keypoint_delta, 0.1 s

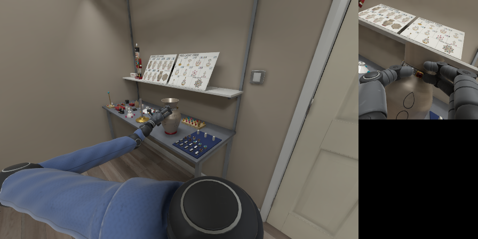R -97 316 970, 44 -27 86, 77 -38 -51, 21, tips 0 -23 159, 15 21 160, -15 21 159. Base. Head -72 22. Camera 1285, 0 38 92, 100 0 0

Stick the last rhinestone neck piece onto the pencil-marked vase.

R497502500500499501506496495t500500500i500500500m500500500 B500500500 E500500
